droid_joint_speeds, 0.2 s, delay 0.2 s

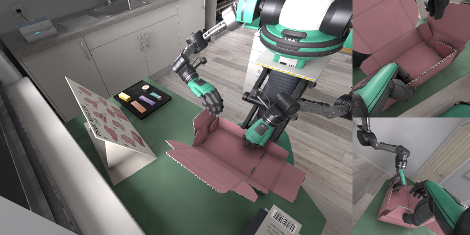R joints 40 48 -33 102 105 -64 -56, 481 -105 140, 5 39 -92, 14 91 40, 58, tips 15 12 124, 21 85 125, 4 84 125, -12 85 122, -28 87 109. L joints 20 18 -30 114 21 -85 38, 440 44 18, -24 -24 -94, -97 11 21, 0, tips 15 -35 123, 21 -48 125, 4 -46 121, -12 -45 119, -28 -49 109. Torso joints 229. Base. Camera 940 192 643, -46 -53 -71, -69 72 -9

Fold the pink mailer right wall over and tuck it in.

[-0.34, 0.24, 0.37, -0.33, 0.41, -0.25, -0.57, 0.38, 0.003, -0.005, 0.000, 0.000, 0.000, 0.000, 0.000, 0.000, 0.000, 0.000, 0.000, 0.000, 0.000, 0.000, 0.000, 0.00, 0.00, -0.01, 0.00, -0.01, 0.00, 0.00, 1.00, 0.000, 0.000, 0.000, 0.000, 0.000, 0.000, 0.000, 0.000, 0.000, 0.000, 0.000, 0.000, 0.000, 0.000, 0.000, 0.000, 0.000, 0.000, 0.00]
